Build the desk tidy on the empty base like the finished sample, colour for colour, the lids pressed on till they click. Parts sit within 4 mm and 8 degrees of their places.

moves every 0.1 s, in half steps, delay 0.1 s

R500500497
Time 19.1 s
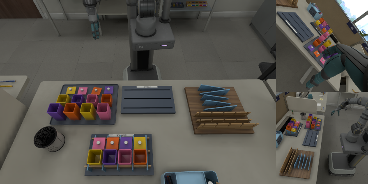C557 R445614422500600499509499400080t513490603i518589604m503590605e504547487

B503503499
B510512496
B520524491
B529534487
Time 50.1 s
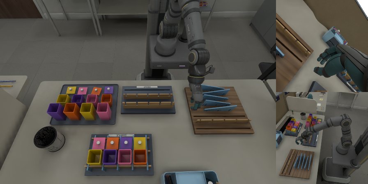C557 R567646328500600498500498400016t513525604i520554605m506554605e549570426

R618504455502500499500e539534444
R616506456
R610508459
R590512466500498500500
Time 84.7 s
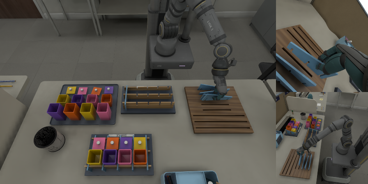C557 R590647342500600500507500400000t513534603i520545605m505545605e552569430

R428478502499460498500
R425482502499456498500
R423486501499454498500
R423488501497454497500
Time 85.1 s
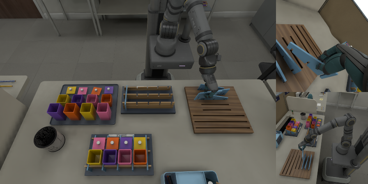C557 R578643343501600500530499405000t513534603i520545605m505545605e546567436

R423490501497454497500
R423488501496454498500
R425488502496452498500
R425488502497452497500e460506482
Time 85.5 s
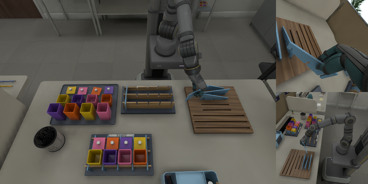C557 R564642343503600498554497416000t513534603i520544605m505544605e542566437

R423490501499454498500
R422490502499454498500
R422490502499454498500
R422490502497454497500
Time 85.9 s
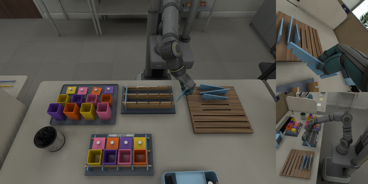C557 R549639344504600498578495437000t513534603i520544605m505544605e533569432

R423490501497456497500
R422490502499456498500
R423490504499456498500
R422492502499454498500
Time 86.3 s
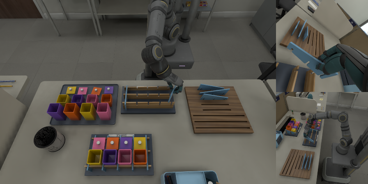C557 R536638344506600498592494461000t513534603i520544605m505544605e524573426

R425492502497454500500
R423492501497456500500
R422492502499458498500
R422496502499464498500
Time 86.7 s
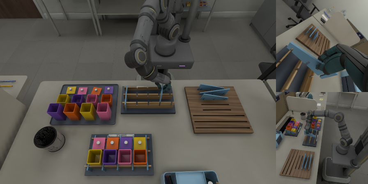C557 R523636345507600498599493487000t513534603i520544605m505544605e516581419

R425502502500472500500
R440512502500482500500
R459520502500490500500
R479522500
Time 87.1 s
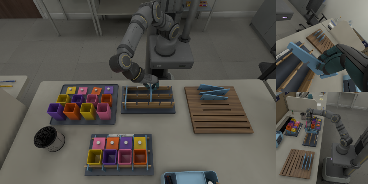C557 R512637345508600499600492500000t513534603i520544605m505544605e512587415

R492518499
R499512498
hold
hold
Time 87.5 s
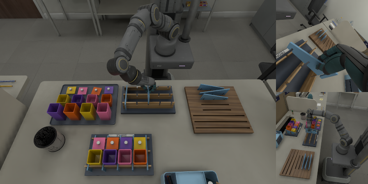C557 R510640345508600499600492501000t513534603i520544605m505544605e510589414

hold
hold
hold
R501498502
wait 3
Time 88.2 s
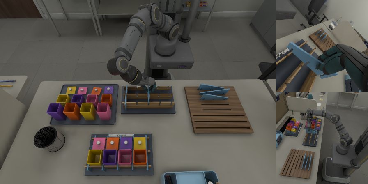C557 R511640345508600499600492501000t513534603i520544605m505544605e510589414

R500500500
R502504499
R502510499503502500500
R502514499
R500514500
R500512500
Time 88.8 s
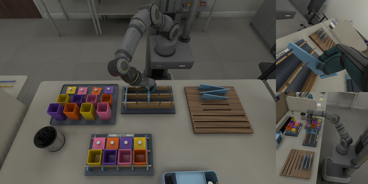C557 R511642345508600500600492501000t513534603i520544605m505544605e510589413

R500512500
R500514500
R500514500
R500514500t507538474m498478484
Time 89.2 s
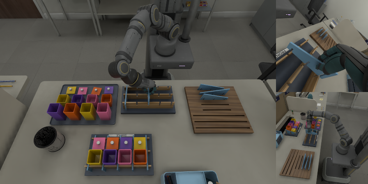C557 R511644345508600500600492501000t513534603i520544605m505544605e510590413

R500514500
R500514500
R500514500
R500512500
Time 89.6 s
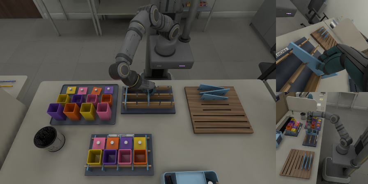C557 R511647345508600500600492500000t513534603i520544605m505544605e510590413

R500512500
R500512500
R500514500
R500514500
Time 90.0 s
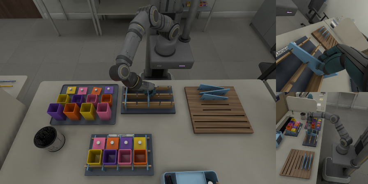C557 R511650345508600500600492500000t513534603i520544605m505544605e509591413

R500514500
R500512500
R500512500
R500514500
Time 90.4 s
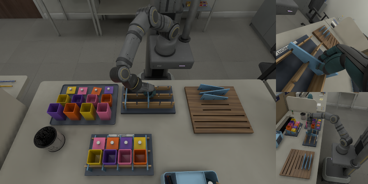C557 R511652345508600500600492500000t513534603i520544605m505544605e509591413

R500514500
R500514500
R500514500
R500514500
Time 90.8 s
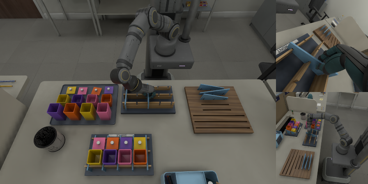C557 R511654345508600500600492500000t513534603i520544605m505544605e509592413

R500514500
R500512500
R500512500
R500512500
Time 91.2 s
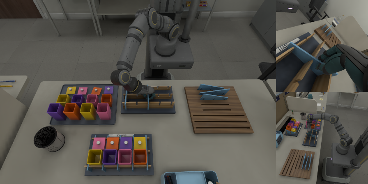C557 R511657345508600500600492500000t513534603i520544605m505544605e508593412

hold
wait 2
Rt505536478i495481490m498480486
Rt502518492i498491496m499490494
Rt500499500i501500500m499500500
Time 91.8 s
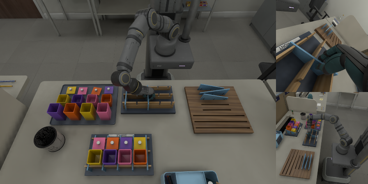C557 R511658345508600500600492500000t512533604i520545605m505544605e508593412

Ri500501500m500501500
Rt500499500i500502500m501502500
Rt500499500i499502500m501502500
Rt500497500i500504500m500503500
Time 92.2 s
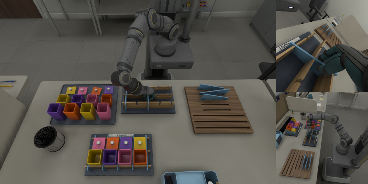C557 R511658345508600500600492500003t512531604i521547605m505547605e508593412

Rt501493500i500507500m501507500
Rt501495500i500505500
hold
Rm500501500
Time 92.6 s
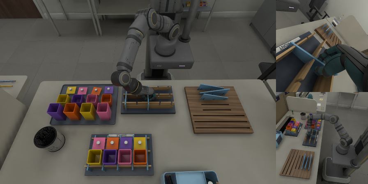C557 R511658345508600500600492500014t513526604i521552605m505553605e508593412

R499480498
R500456500500502500500t500500501
R510432499501512502500
R525424502501524502500
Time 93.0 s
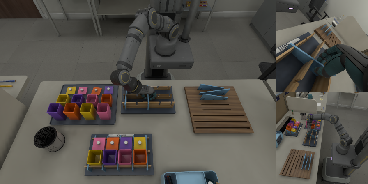C557 R511654345508600500600492500016t513525604i520553605m505554605e509591413

R556434504501540502500
R586454504501550502500
R612476506503558503500
R620490506503562503500
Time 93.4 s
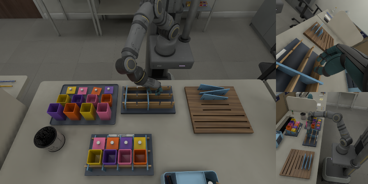C557 R519644346507600499598493480015t513525605i520553605m505554605e515581420

R624498508503564503500
R623502509503564500500
R623504509503562500500
R621506508501562502500
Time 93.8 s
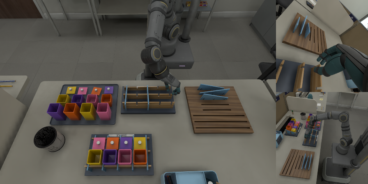C557 R543643347505600499581496441015t513525605i520553605m505554605e533568433

R623504506503562503500
R623504506503564503500
R613502507503560503500
R602502506501552502500
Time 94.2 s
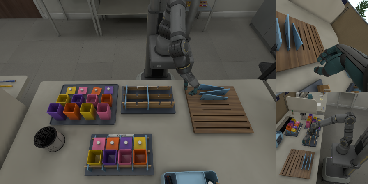C557 R564644348502600500553499415015t513525605i520553605m505554605e544565441

R592502504501546502500
R588502503500544500500
R585502503500544500500
R582504502500544500500
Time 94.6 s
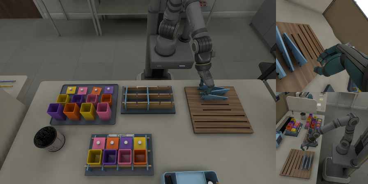C557 R581645349501600500528500404015t513525605i520553605m505554605e547566440

R569508500498540501500
R555512499498534501500
R536514498498524501500
R520516498500516500500
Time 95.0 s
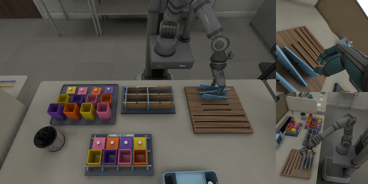C557 R593647350500600500506500400015t513525605i520553605m505554605e549567434

R507510499500510500500
hold
R499500498
hold
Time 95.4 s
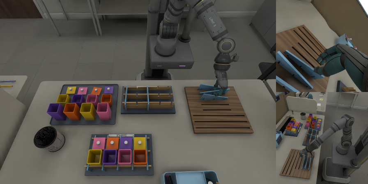C557 R595648350500600500500500400015t513525605i520553605m505554605e549568432

hold
hold
hold
R497500500
R496500498
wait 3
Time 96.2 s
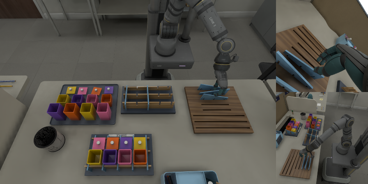C557 R595648349500600500500500400015t513525605i520553605m505554605e549568432

R498518501
R498534501
R498550501
R500554500
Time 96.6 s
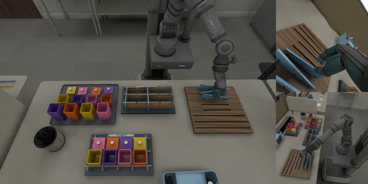C557 R595653350500600500500500400015t513525605i520553605m505554605e550568430

R499550498e499512472
R500540500
R497524500
R500510500
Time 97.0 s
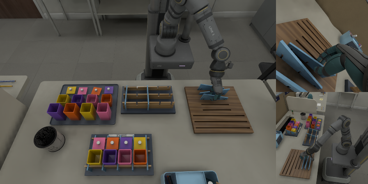C557 R595661350500600500500500400015t513525605i520553605m505554605e550570426

hold
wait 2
Rt500506500i500495500m500495500
R500498500500498500500
Rt500506500i500495500m500495500
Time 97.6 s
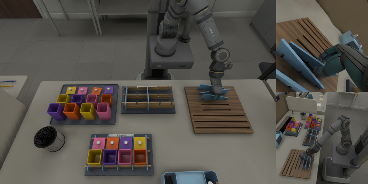C557 R595661350500600500500500400011t513528605i521551605m505551606e550570425

Rt500506500i500495500m500494500
R497500500t500506500i500495500m500494500
Rt500501500m500496500
Rt502519492i497492496m499492495
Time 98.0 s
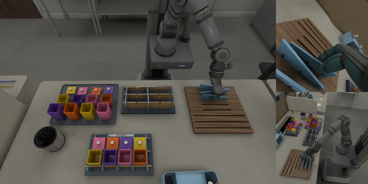C557 R595661350500600500501500400002t513532606i521546606m506546606e550570425

Rt504535480i495485492m498485490
Rt507544467i494479487m498480485
Rt507541469
R499484498t507541469i496477487m497479485
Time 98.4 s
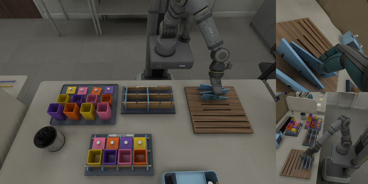C557 R595661350500600500501500400000t513535604i518546605m506546605e550570425

R499458498t507541470
R493440498499498498500i494478488
R482436497499492498500
R469446498502484499500
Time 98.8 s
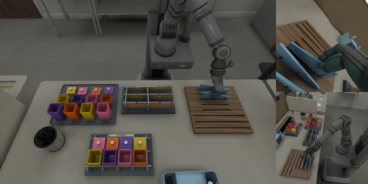C557 R594654350500600500501500400000t513535604i520546605m506546605e549568430

R456456499502474499500
R446466497499466498500
R439474495499458498500
R435480493499456498500
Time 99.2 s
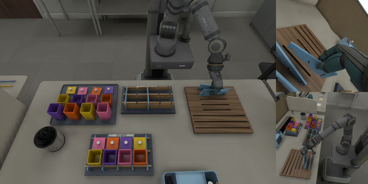C557 R587647349501600500517500401000t513535604i521546605m506546605e546566438

R434484494497454497500
R434486494497452497500
R434488494496452498500
R435488493496452498500
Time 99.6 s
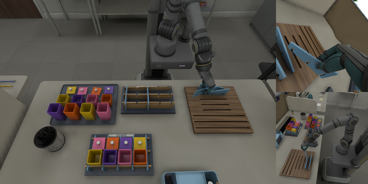C557 R576645349502600500540499408000t513535604i521546605m506546605e545566441

R435488493497452497500
R435488493497452497500
R434490494497452497500
R434490494497452497500
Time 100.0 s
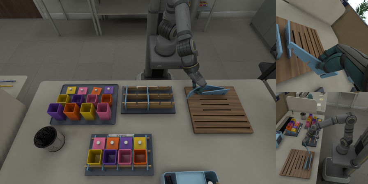C557 R564642348504600498567496425000t513535604i521546605m506546605e538567437

R432492496496452498500
R432492496497452500500
R432492496499454498500
R434490494499454498500
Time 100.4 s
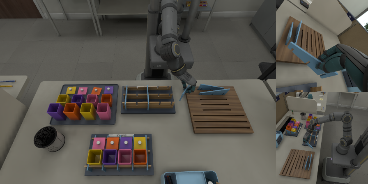C557 R552641347505600498585494448000t513535604i521546605m506546605e529570432

R434490494499454498500e439534463
R434490494499454498500
R434490494499454498500
R434492494499456498500
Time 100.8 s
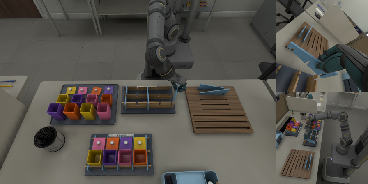C557 R541639346507600498596493474000t513535604i521546605m506546605e519576425

R431494494499458498500
R435498496499468498500
R444504496500478500500
R460510497500488500500
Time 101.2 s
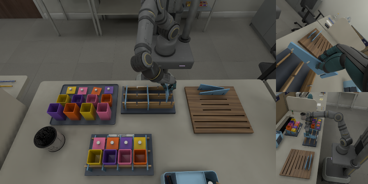C557 R529638345508600499600492497000t513535604i521546605m506546605e513583419

R476514497
R489512499
hold
hold
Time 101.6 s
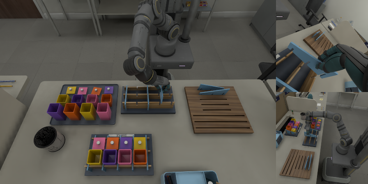C557 R525640345508600499600492501000t513535604i521546605m506546605e511585418

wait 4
R502498499
hold
hold
hold
R500500500
R500504500501500502500
R497510500503500503500
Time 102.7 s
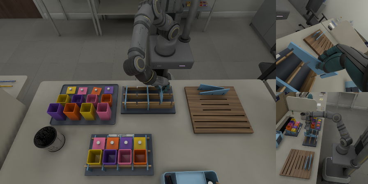C557 R525640345508600499600492501000t513535604i521546605m506546605e512585417

R497512500504500505500
R497514500
R500512500
R500514500
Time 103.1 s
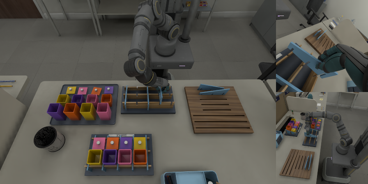C557 R525643345506600501600494500000t513535604i521546605m506546605e511586417

R500514500
R500514500
R500514500
R500512500
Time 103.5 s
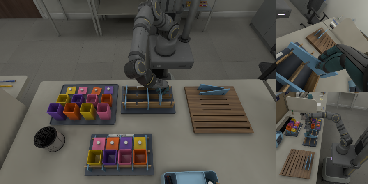C557 R525645345506600501600494500000t513535604i521546605m506546605e511586416

R500514500
R500514500
R500514500
R500512500
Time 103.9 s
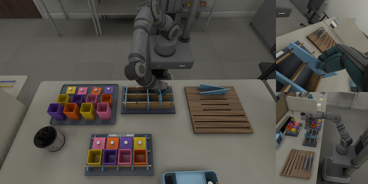C557 R525648345506600501600494500000t513535604i521546605m506546605e511587416

R500512500
R500512500
R500514500
R500514500
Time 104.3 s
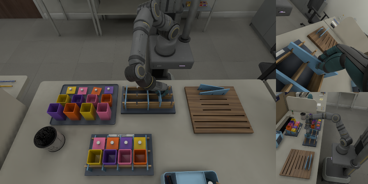C557 R525650345506600501600494500000t513535604i521546605m506546605e510587416

R500514500
R500514500
R500514500
R500514500
